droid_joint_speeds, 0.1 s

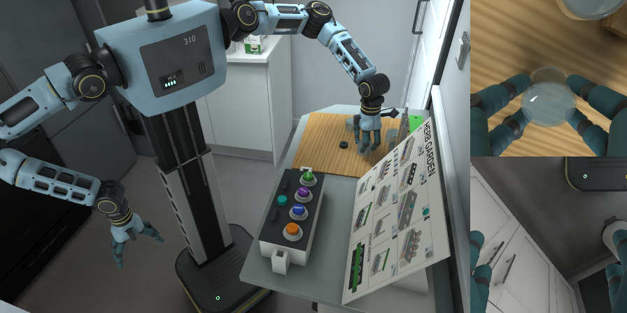R joints -10 84 -50 128 -141 53 149, 212 -319 -5, 0 0 -100, 0 100 0, 112, tips 19 -66 131, 19 66 131, -19 66 131, -19 -66 131. L joints 31 79 -60 90 -101 62 -23, 391 477 44, 0 0 -100, 83 -56 0, 30, tips 19 23 130, 19 -24 131, -19 -24 130, -19 24 131. Torso joints 903. Base. Camera 906 -324 761, -68 38 -62, 57 81 -14

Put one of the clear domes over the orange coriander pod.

[0.00, 0.00, 0.00, 0.00, 0.00, 0.00, 0.00, 0.00, 0.000, 0.000, 0.000, 0.000, 0.000, 0.000, 0.000, 0.000, 0.000, 0.000, 0.000, 0.000, 0.19, 0.01, 0.11, 0.44, -0.13, 0.37, 0.42, 0.86, 0.000, 0.000, 0.000, 0.000, 0.000, 0.000, 0.000, 0.000, 0.000, 0.000, 0.000, 0.000, 0.000, 0.000, 0.000, 0.00]
